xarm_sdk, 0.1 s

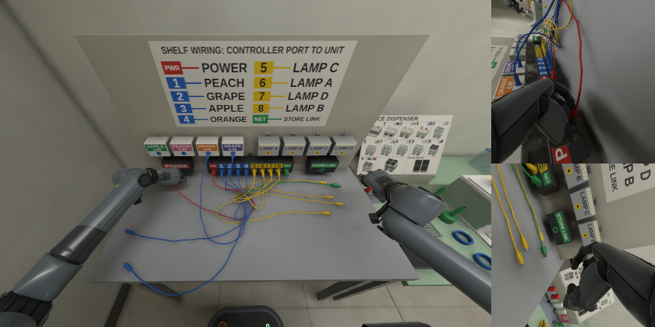R 476 -470 141, 26 -53 -81, 96 21 17, 16, tips 17 24 108, 26 69 109, 6 43 74, -13 40 66. L 635 301 51, 73 13 -67, -9 99 10, 4, tips 17 -31 107, 25 -57 109, 6 -46 63, -14 -43 56. Base. Camera 131 -2 621, 71 -2 -70, -3 -100 0
right.set_servo_cartesian([475.5, -469.9, 141.0, 168.0, 34.1, 95.5])
right.set_gripper_position(138)
right.move_thumb(17.1, 24.0, 107.7)
right.move_index(26.0, 68.9, 109.1)
right.move_middle(5.6, 43.4, 74.4)
right.move_ring(-13.1, 39.9, 66.1)
left.set_servo_cartesian([634.9, 300.7, 51.4, 171.7, 47.2, 179.0])
left.set_gripper_position(35)
left.move_thumb(17.0, -30.6, 107.4)
left.move_index(24.8, -56.6, 108.7)
left.move_middle(5.6, -45.6, 63.1)
left.move_ring(-13.5, -42.7, 56.4)
base.move(0.0, 0.0, 0.0)

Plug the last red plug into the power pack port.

right.set_servo_cartesian([475.7, -469.9, 140.9, 168.0, 34.1, 95.5])
right.move_thumb(17.0, 24.3, 107.7)
right.move_middle(5.6, 43.6, 74.1)
right.move_ring(-13.2, 39.9, 66.1)
left.set_servo_cartesian([643.0, 299.4, 51.4, 171.7, 47.7, 178.5])
left.set_gripper_position(0)
left.move_thumb(18.4, -39.5, 104.6)
left.move_index(23.8, -45.2, 100.7)
left.move_middle(5.6, -45.6, 63.2)
left.move_ring(-13.7, -42.7, 56.5)
base.move(-0.1, 0.0, 0.0)
